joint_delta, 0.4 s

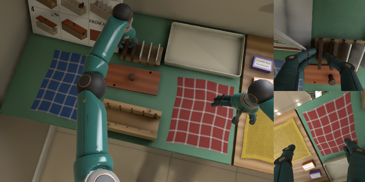R joints 105 34 -82 80 97 -83 -23, 506 -12 166, 0 0 -100, 0 100 0, 126, tips 0 -75 146, 12 74 147, -12 74 147. L joints 69 55 -37 38 -112 89 -79, 581 503 67, 1 0 -100, 32 -95 0, 18, tips 0 18 146, 12 -16 146, -12 -17 147. Torso joints 465. Base. Camera 129 166 1121, 26 17 -95, 51 -86 -1

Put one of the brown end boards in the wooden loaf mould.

R500500500499500500500500 L500500500500500499499490t500494500i500504500m500505500 B500500500
